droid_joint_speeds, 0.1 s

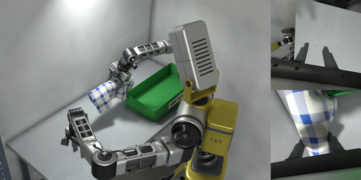R joints 101 59 -100 105 -96 66 -23, 513 -245 171, 39 15 -91, -88 35 -32, 61. L joints 94 44 -96 93 -87 87 -65, 482 215 133, 0 0 -100, 92 -39 0, 40. Torso joints 408. Base. Camera -32 1127 1262, 23 -76 -60, -94 -32 5

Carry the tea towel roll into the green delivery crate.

[0.05, 0.79, 0.07, 0.42, 0.14, 0.14, -0.42, 0.54, 0.00, 0.00, 0.00, 0.00, 0.00, 0.00, 0.00, 0.63, 0.000, 0.000, 0.000, 0.00]
